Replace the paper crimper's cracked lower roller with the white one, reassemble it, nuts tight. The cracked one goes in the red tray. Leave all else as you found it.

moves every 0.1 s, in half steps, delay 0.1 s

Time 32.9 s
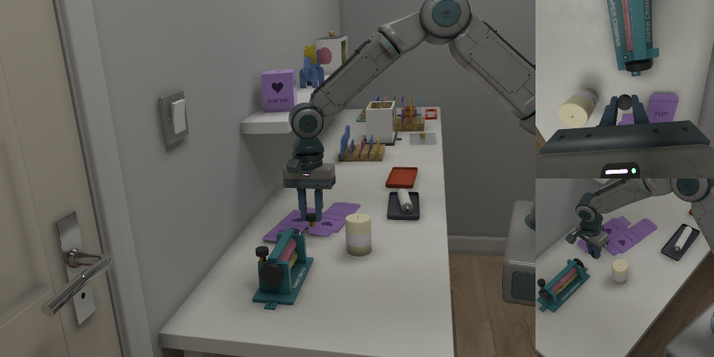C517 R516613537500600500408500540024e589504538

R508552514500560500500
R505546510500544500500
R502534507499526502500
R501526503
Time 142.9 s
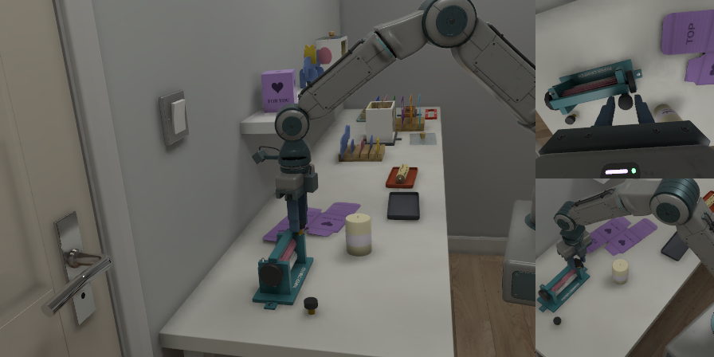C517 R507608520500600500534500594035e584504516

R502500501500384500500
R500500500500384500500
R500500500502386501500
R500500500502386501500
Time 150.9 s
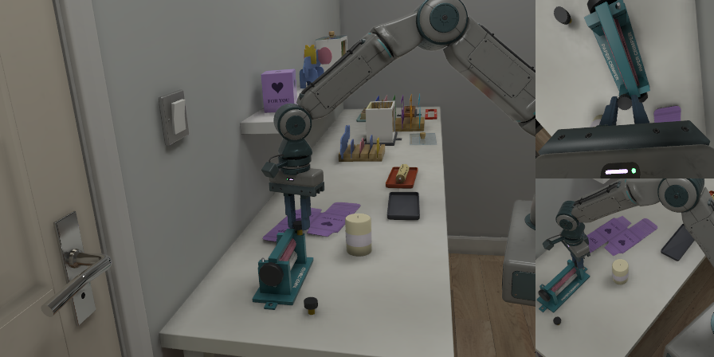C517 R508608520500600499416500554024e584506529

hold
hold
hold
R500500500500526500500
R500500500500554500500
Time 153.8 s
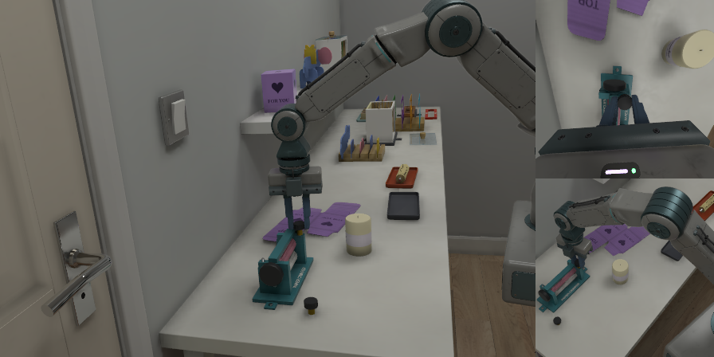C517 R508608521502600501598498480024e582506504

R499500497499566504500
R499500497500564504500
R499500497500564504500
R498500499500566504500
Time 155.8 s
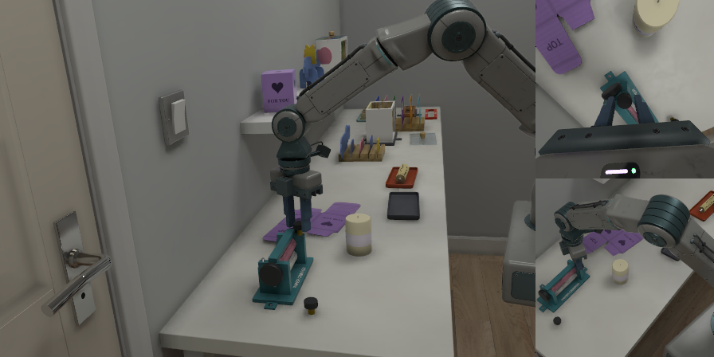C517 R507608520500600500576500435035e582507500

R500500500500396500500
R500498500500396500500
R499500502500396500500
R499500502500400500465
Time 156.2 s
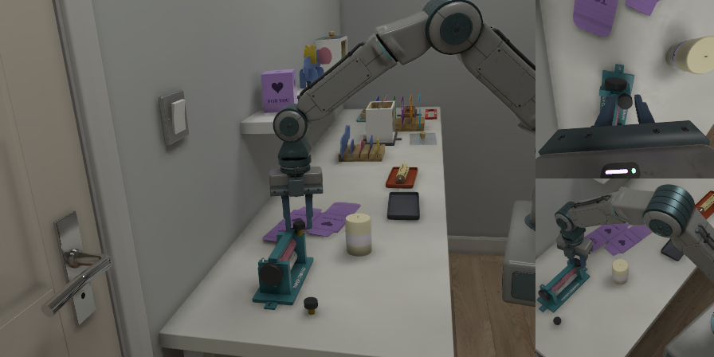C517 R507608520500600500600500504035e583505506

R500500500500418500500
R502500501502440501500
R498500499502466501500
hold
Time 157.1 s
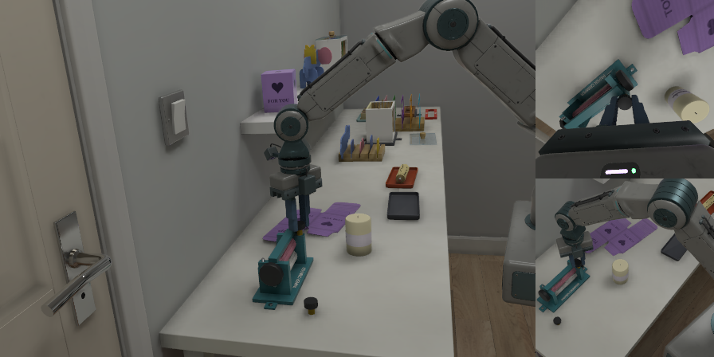C517 R508608521500600500577500564024e583505512

R498500499500566500500
R498500499500568500500
R498500499499568502500
R498500499499568502500
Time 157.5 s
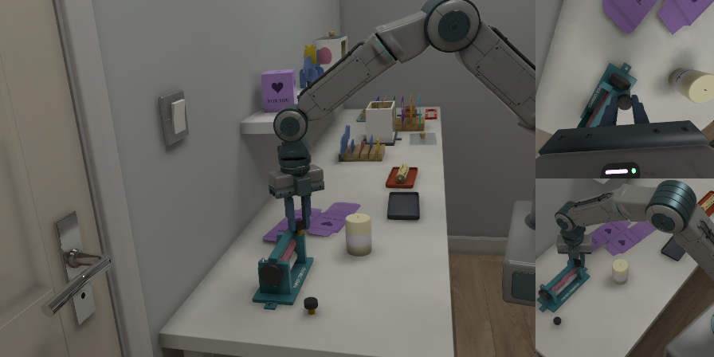C517 R508608521500600500596500529024e583505509

R498500499500568500500
R498500499500568500500
R499500497499570502500
R500500500500494500500
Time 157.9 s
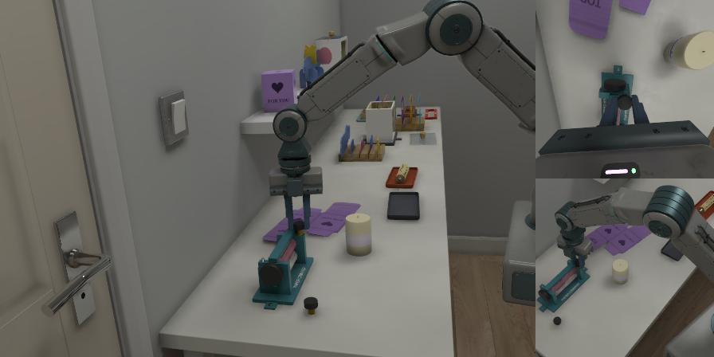C517 R508608521500600500598500482024e582506505

R500500500500468500500
hold
hold
hold
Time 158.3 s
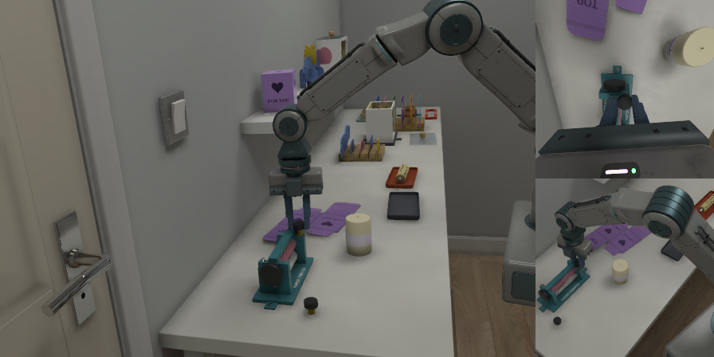C517 R508608521500600500599500484024e583506505

R500500500500516500500
R500500500500532500500
R500500500500542500500
R500500500500546500500
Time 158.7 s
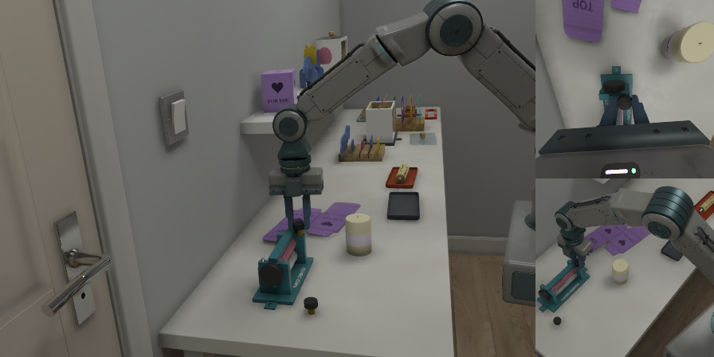C517 R508608521500600500597500475024e582506504

R500500500500546500500
R500500500500546500500
R500500500500546500500
R500500500500544500500
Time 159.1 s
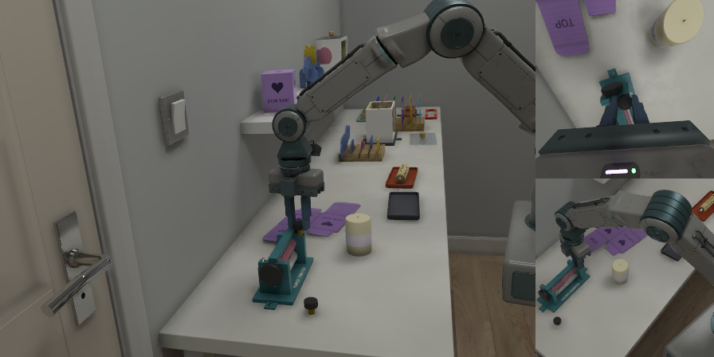C517 R508608521501600500586500449024e582507502

R500500500500530500500
hold
hold
R500500500499506502517
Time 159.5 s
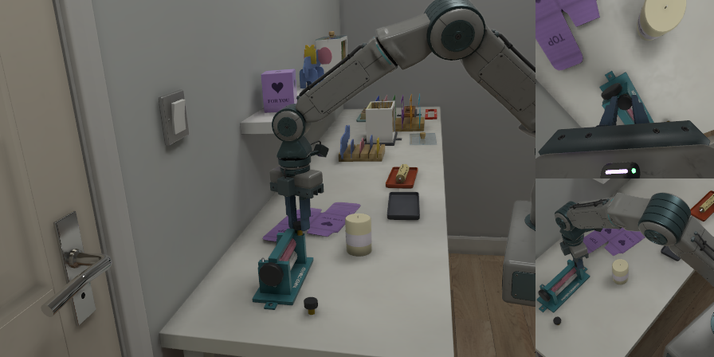C517 R508608521501600500575500434024e582507500

hold
R500500500
hold
R500500500500500500500
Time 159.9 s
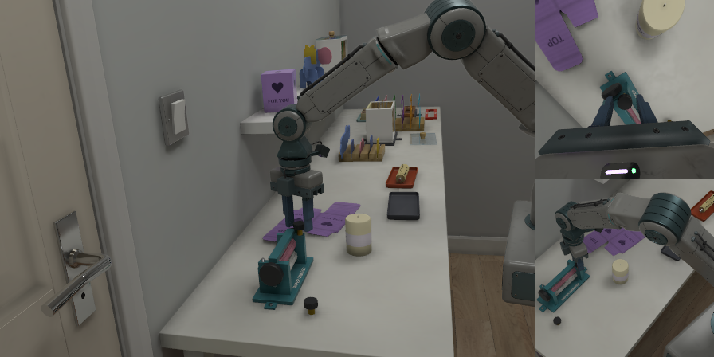C517 R508608521500600500574500432041e582507500

R500494500500492500500
R500488500500482500500
R502476501500466500500
R502464501500450500500
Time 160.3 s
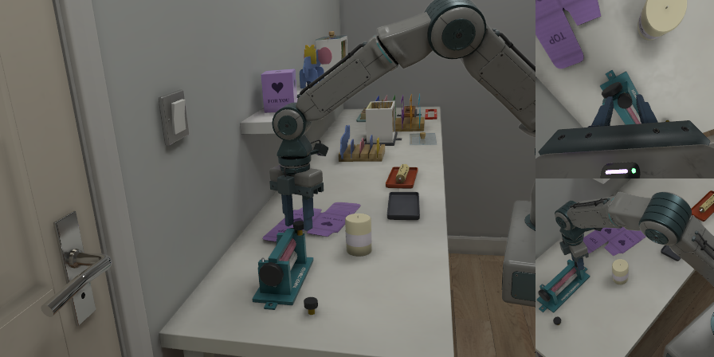C517 R507607520500600500577500437041e583506501

R499454502502436501500
R500450500502426501500
R500452496500422500500
R502458490500422500500
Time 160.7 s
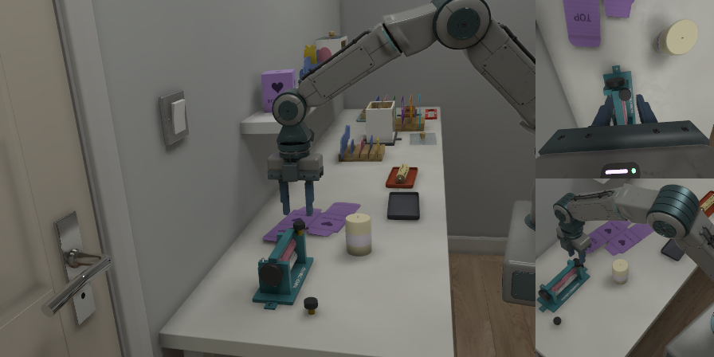C517 R507599521500600500597500475041e586502504

R501472479500424500500
R501488464500422500500
R501504451500422500500
R500514442502422501500
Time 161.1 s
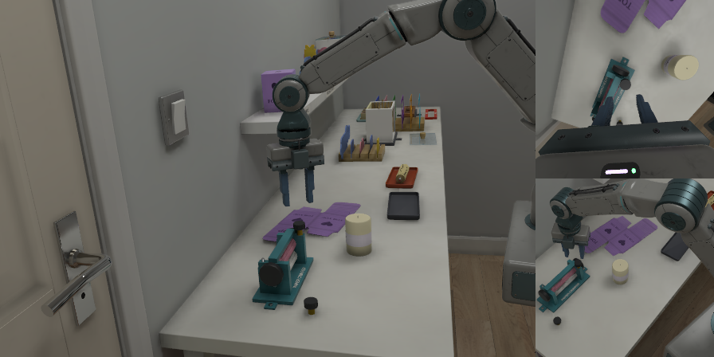C517 R508593516500600500595500530041e589500507

R501518439502422501500
R501518439500422500500
R501518441500424500500
R501520441500424500500
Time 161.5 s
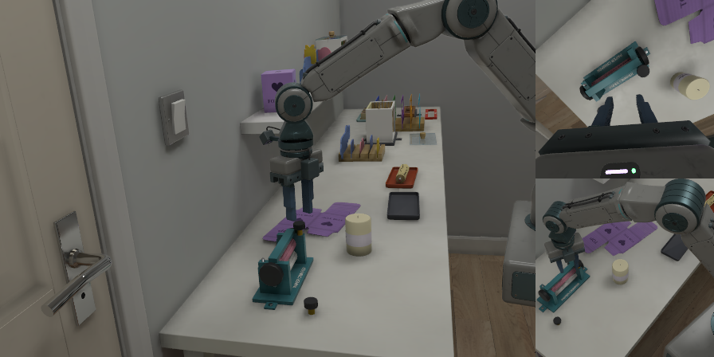C517 R508596504499600500565500576041e588500506

R501520439502422501500
R501520439502422501500
R501518439500422500500
R501518439500422500500
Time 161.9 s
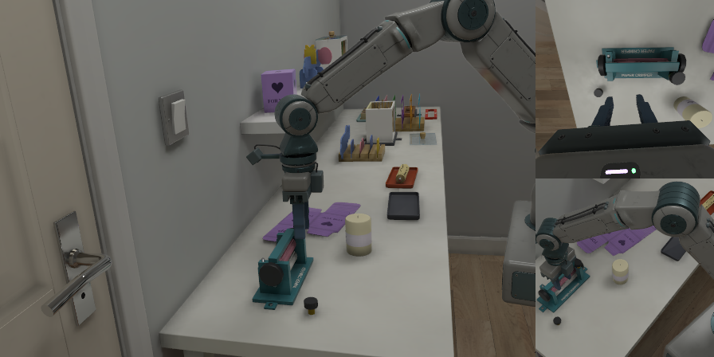C517 R508600492499600500515500599041e587502505

R499518440500424500500
R501520441500426500500
R501528447500432500500
R502540456500442500500
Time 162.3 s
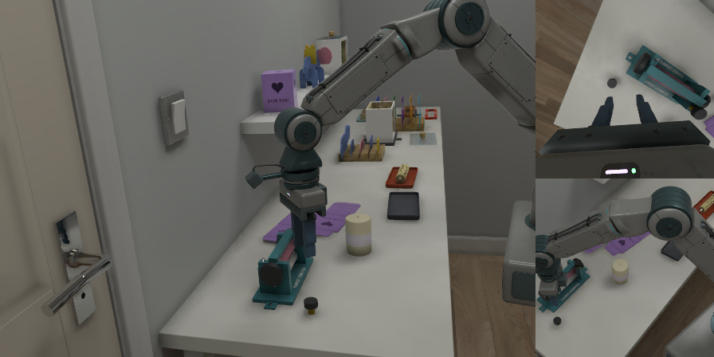C517 R508604479500600500461500592041e583505503

R500550470500462500500
R500552483500478500500
R501542492
R501530498
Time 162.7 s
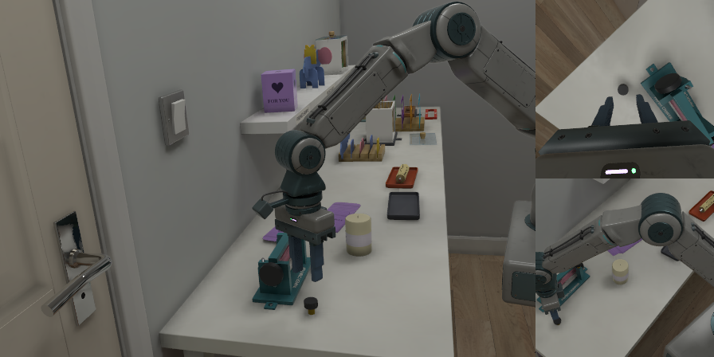C517 R508613472500600500435500576041e579510502

R500514500500500500500
hold
hold
hold
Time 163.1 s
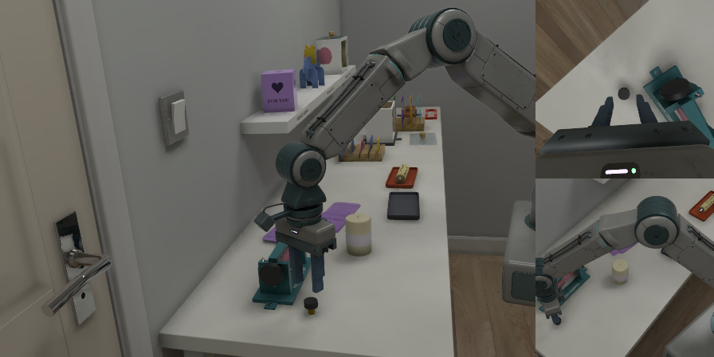C517 R508617472500600500434500575041e577512501

hold
R502504501500496500500
R502510501500490500500
R502518501500482500500
R504526501500474500500
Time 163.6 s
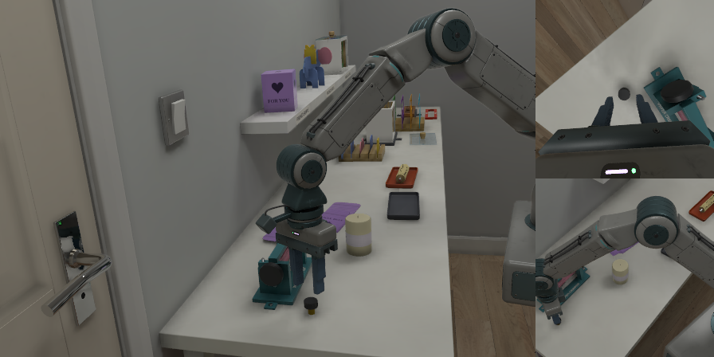C517 R508619472500600500431500572041e577512501

R504530501502466501500
R502530501502462501500
R500526500500464500500
R500520500500468500500
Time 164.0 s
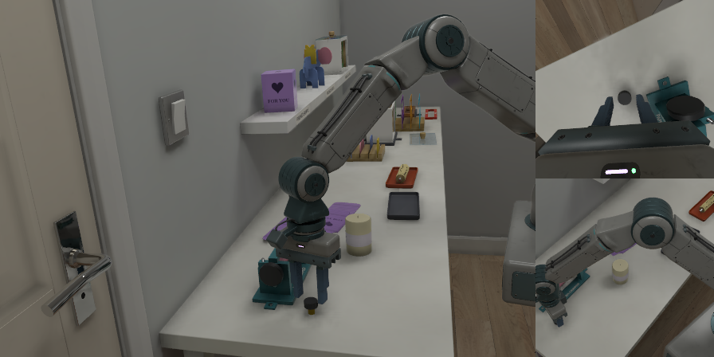C517 R509625472500600501415500553041e575515503

R500512500499476502500
R502508501500486500500
R501504503500494500500
hold
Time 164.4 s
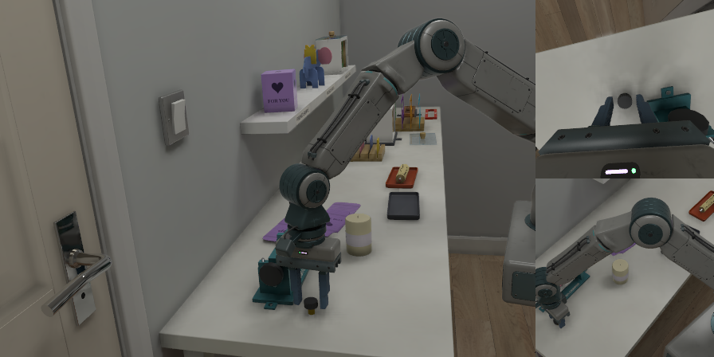C517 R509627472500600500408500540041e573516504

R500500500
R500500500500500500460
hold
hold
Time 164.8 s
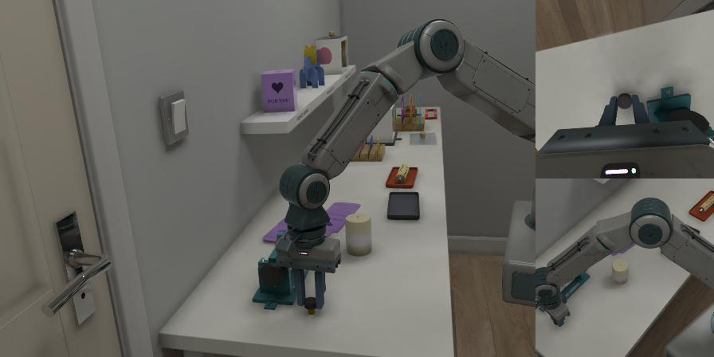C517 R509627472500600500408500540024e573517504

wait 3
R500494500500494500500
R500488500500484500500
R500478500500470500500
R502468501500456500500
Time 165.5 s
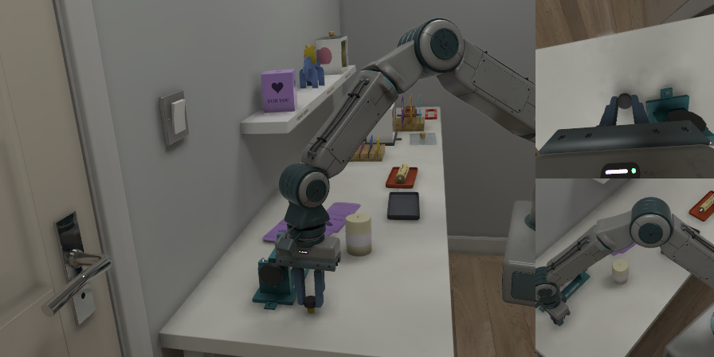C517 R509626472500600500406500535024e573516505

R500456500500442500500
R499448502500432500500
R497444503500428500500
R493442506500428500500
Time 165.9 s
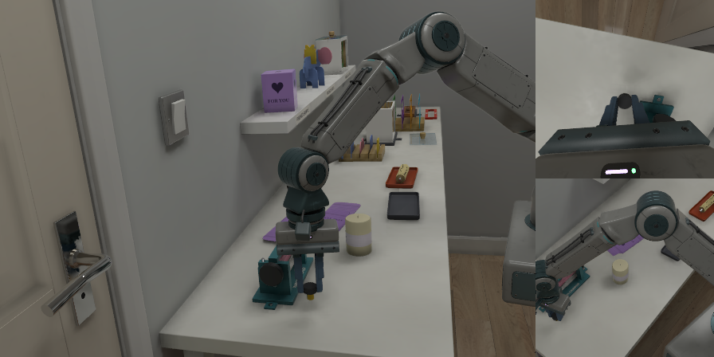C517 R509618472500600500400500497024e575514509

R489440511502428501500
R484444515502428501500
R474454524500426500500
R465468532501426498500
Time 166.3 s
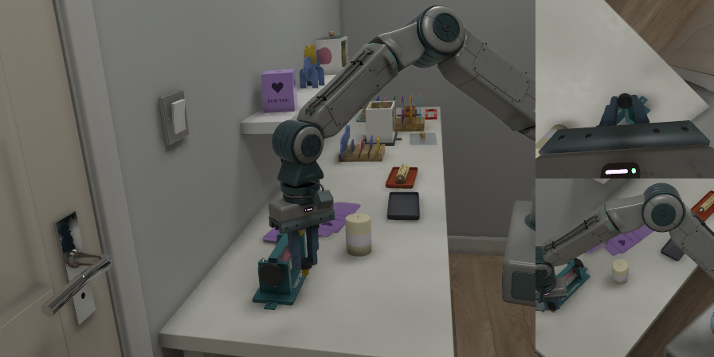C517 R507606474499600500415500448024e577512515

R456482539500428500500
R453490540500428500500
R452494544500428500500
R450498543502428501500
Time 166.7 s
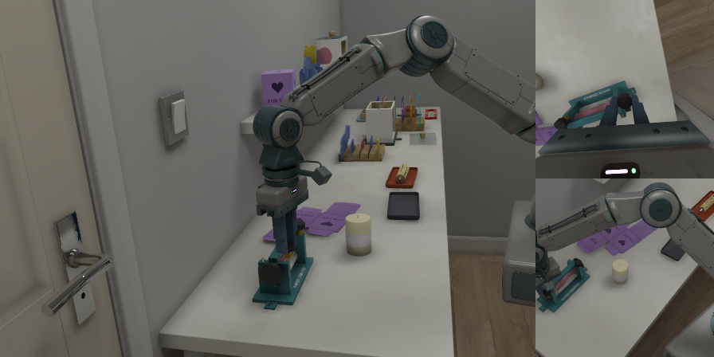C517 R498601481500600500452500412024e573517521

R456504539502436501500
R462508533500446500500
R475512523500462500500
R484516515500476500500
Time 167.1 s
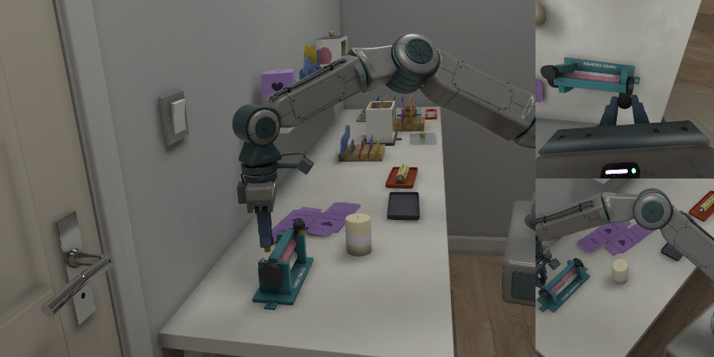C517 R489602489500600500496500400024e568525525

R493514506499488502500
R497510501
hold
hold
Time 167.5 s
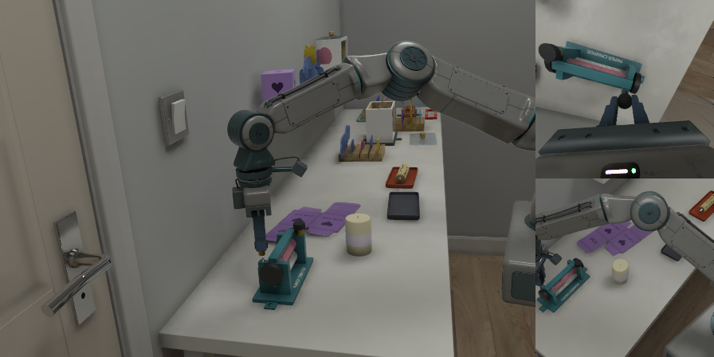C517 R487604491500600500507500400024e567528526

hold
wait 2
R502502501
R502504501
R502506501
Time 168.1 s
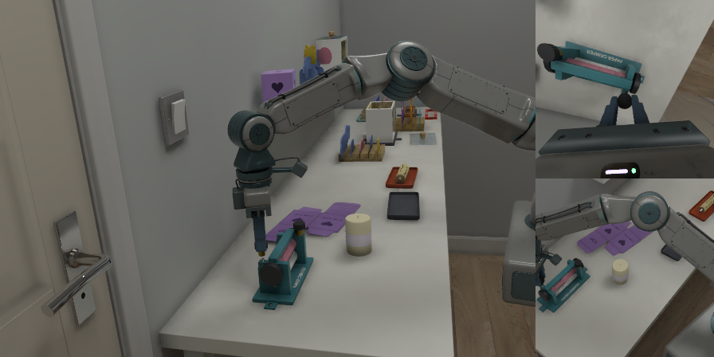C517 R487605491500600500507500400024e566528526

R502508501
R500508500
R500508500
R500510500
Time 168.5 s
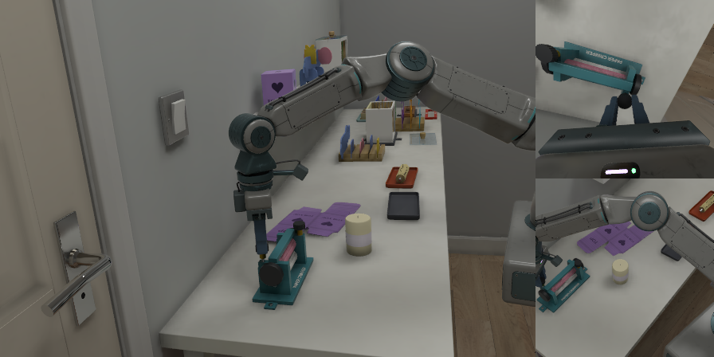C517 R487606491500600500507500400024e566528526

R500512500
R502510501
R502514501
R500500500
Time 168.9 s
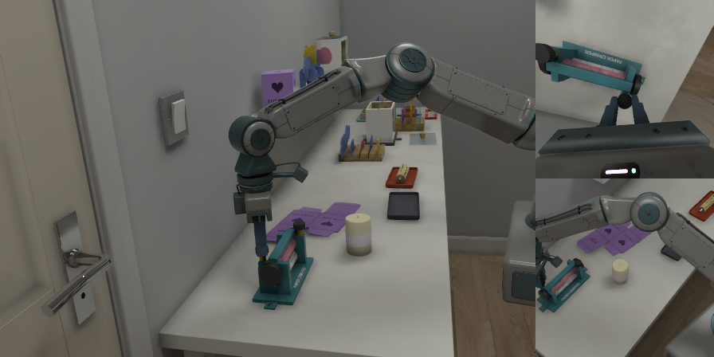C517 R487607491500600499507499400024e566529526

hold
hold
hold
hold
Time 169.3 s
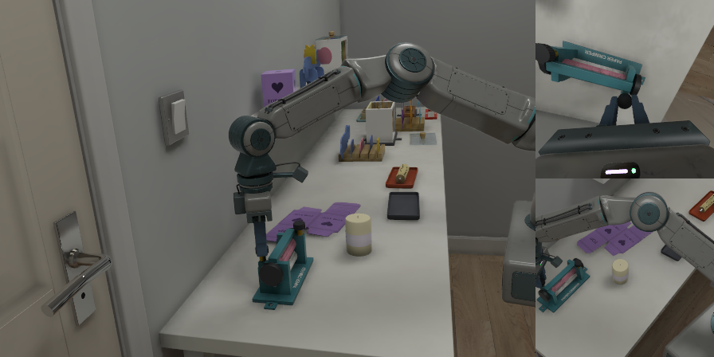C517 R487607491500600499507499400024e566529526

hold
R502502501502516501500
R502502501502532501500
R502502501500550500500
R502502501500564500500
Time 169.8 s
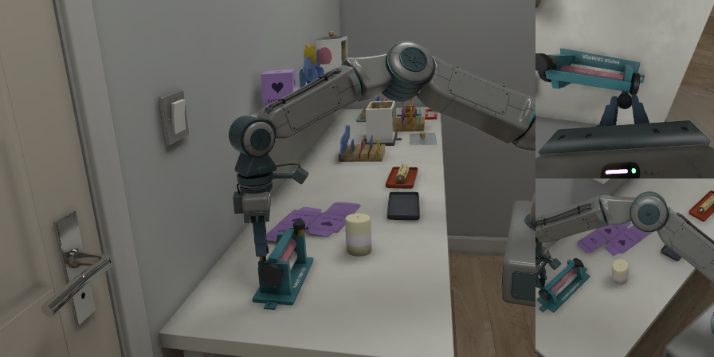C517 R487607491500600500493500400024e566528525

R500502500500584500500
R500502500500600500500
R500502500500610500500
R500502500500612500500
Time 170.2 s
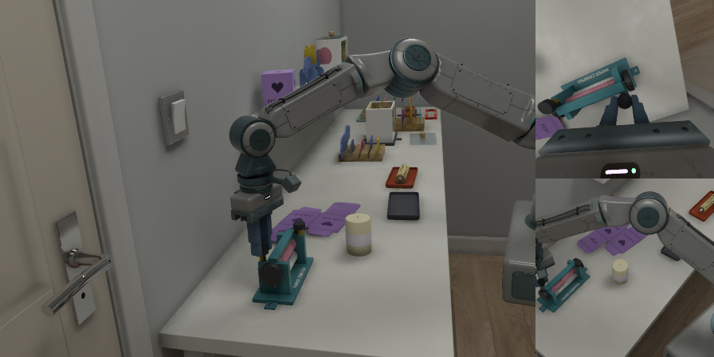C517 R487607491500600500436500424024e567526522

R500502500500612500500
R500502500498612499500
R501502498497612501500
R501502498497614501500
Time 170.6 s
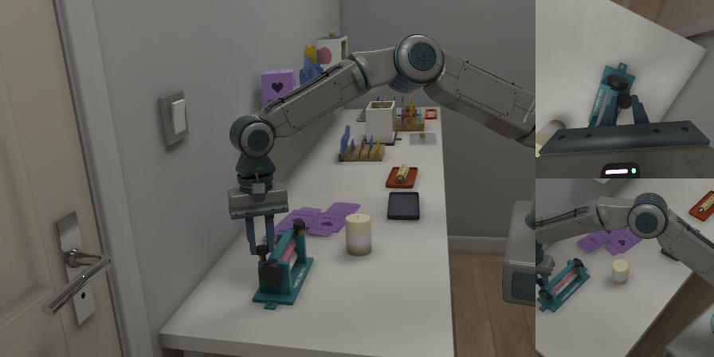C517 R487607491500600501400500493024e568524517

R499502497497614501500
R498502499497612501500
R498502499497612501500
R498502499497612501500
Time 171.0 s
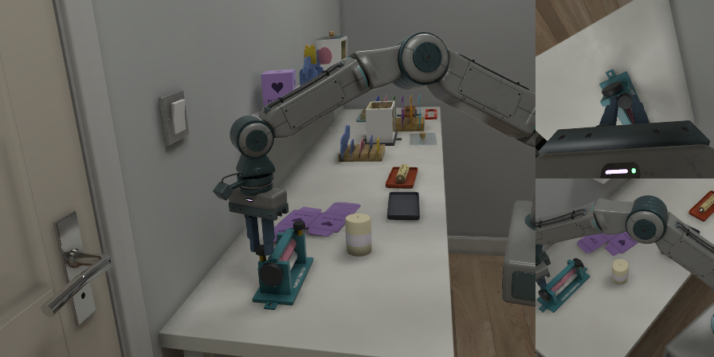C517 R488607491501600501426500567024e569522512

R498502499499612502500
R498502499499612502500
R498502499497612503500
R498502499499612504500
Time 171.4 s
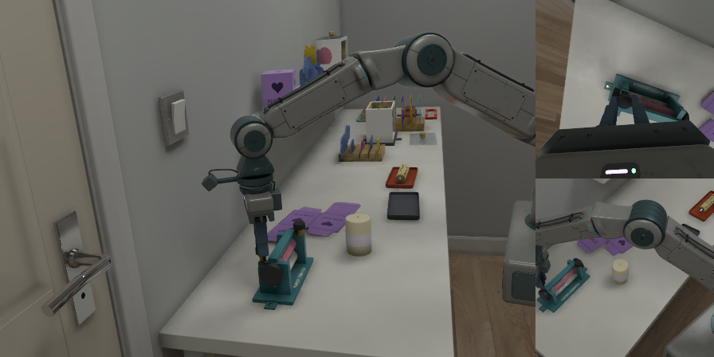C517 R488607491501600501496499600024e569522506

R498502499499612504500
R498502499499612504500
R498502499499612504500
R498502499499612504500
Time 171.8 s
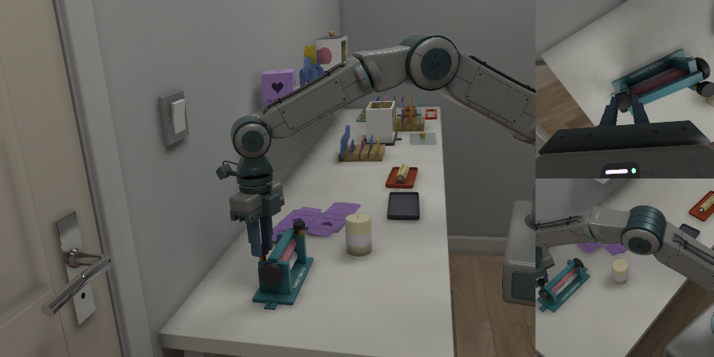C517 R488607491501600501569499572024e570521501

R498502499499612504500
R498502499499612504500
R498502499500612504500
R500502500500612504500
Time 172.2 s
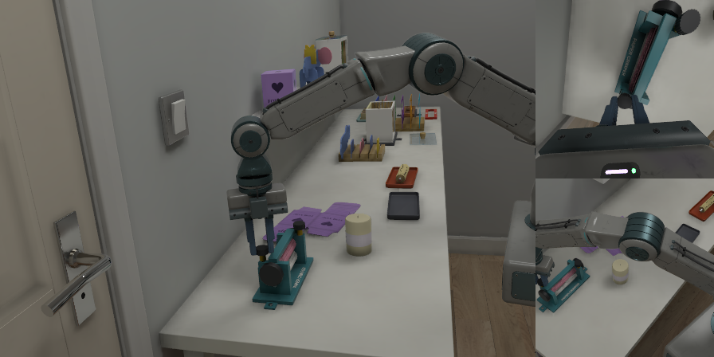C517 R487607491501600500600499501024e571522496

R500502500500612504500
R500502500501612503500
R500502500501612503500
R500502500501610503500
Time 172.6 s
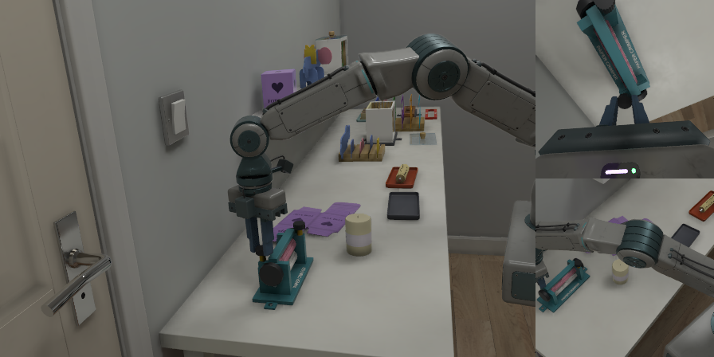C517 R487607491501600500571499429024e571523491

R500502500501590503500
R500502500502564501511
R500502500502532501500
R500500500501502503500
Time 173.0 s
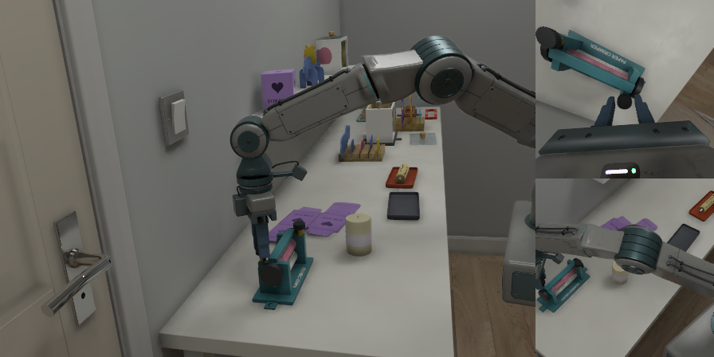C517 R487608491501600500521500402035e572524487

R500498500499472502500
R502498501500450500500
R499500502500422500500
R500500500502398501500
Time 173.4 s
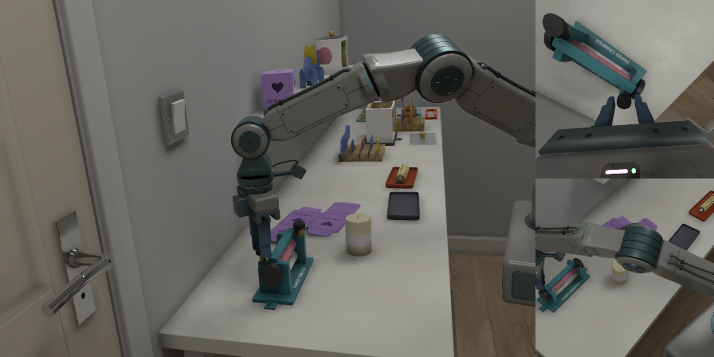C517 R487607491500600500543500410035e572523488

R502500501502388501500
R502500501502386501500
R499500502500386500500
R499498502500386500500
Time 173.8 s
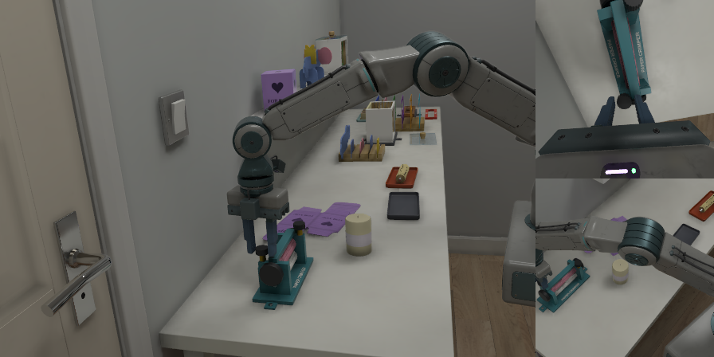C517 R487608491500600500595501467035e572522493

R500500500501384498500
R501500498501384498500
R500500500500386500500
R501500503500386500500
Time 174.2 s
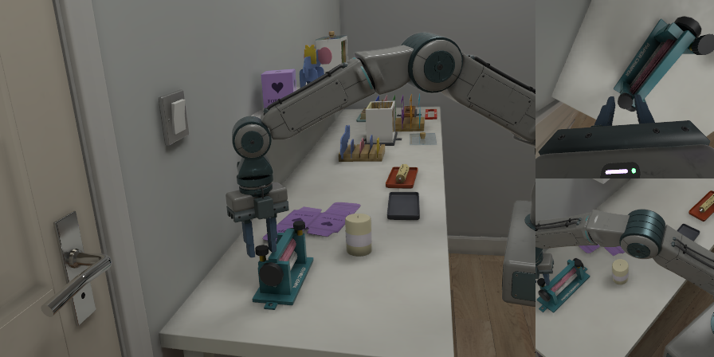C517 R487608491500600500588500547035e571521498

R502498501502386501500
R500500500502386501500
R500500500500386500500
R499500502500384500500
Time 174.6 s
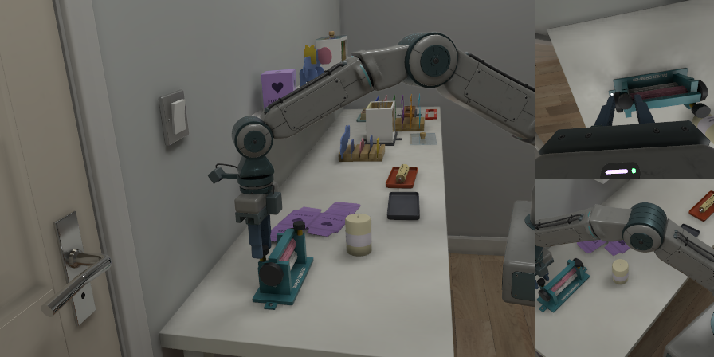C517 R487608491500600500526500596035e570521503

R499500502500384500500
R500500500502386501500
R500500500502386501500
R502500501503386499500
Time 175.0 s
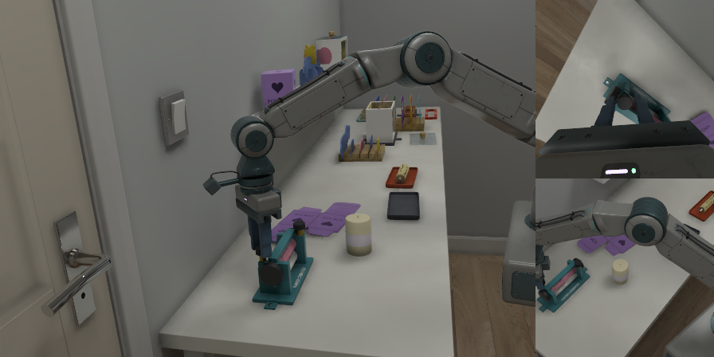C517 R487607491499600500448500585035e569521509

R501500503501386498500
R500500500500386500500
R500500500500386500500
R500500500502384501500
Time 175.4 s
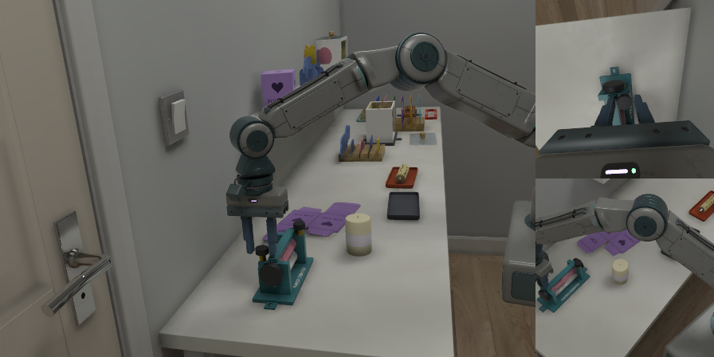C517 R487608491500600500402500520035e569523514

R500500500502384501500
R502500501500386500500
R502500501500386500500
R500500500500386500500
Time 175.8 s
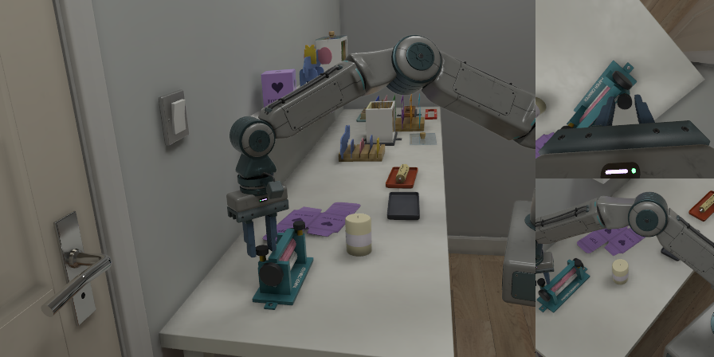C517 R487608491500600500418500442035e568525519

R500500500502386501500
R500500500502390501465
R500500500501408498500
R500500500501432498500
